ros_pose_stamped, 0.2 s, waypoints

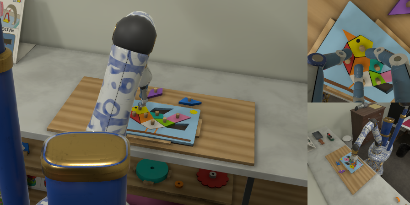R 512 -130 878, 24 -5 -97, -15 -99 2, 27, tips 0 -22 146, 19 11 146, -19 10 146. Base. Camera -717 -37 1643, 84 -10 -53, -8 -99 6
pose: {position: {x: 0.5121, y: -0.1303, z: 0.8781}, orientation: {x: 0.990, y: -0.072, z: 0.120, w: 0.018}}
gripper: {position: 0.0272}
thumb: {thumb_x: 0.0000, thumb_y: -0.0219, thumb_z: 0.1459}
index: {index_x: 0.0188, index_y: 0.0106, index_z: 0.1458}
middle: {middle_x: -0.0186, middle_y: 0.0105, middle_z: 0.1459}
base: {forward: 0.0000, left: 0.0000, turn_left: 0.000}

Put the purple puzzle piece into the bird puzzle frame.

pose: {position: {x: 0.5885, y: -0.1768, z: 0.8881}, orientation: {x: 0.930, y: -0.245, z: 0.273, w: 0.023}}
gripper: {position: 0.0307}
thumb: {thumb_x: 0.0000, thumb_y: -0.0239, thumb_z: 0.1466}
index: {index_x: 0.0204, index_y: 0.0116, index_z: 0.1459}
middle: {middle_x: -0.0203, middle_y: 0.0113, middle_z: 0.1460}
base: {forward: 0.0000, left: -0.0006, turn_left: 0.000}
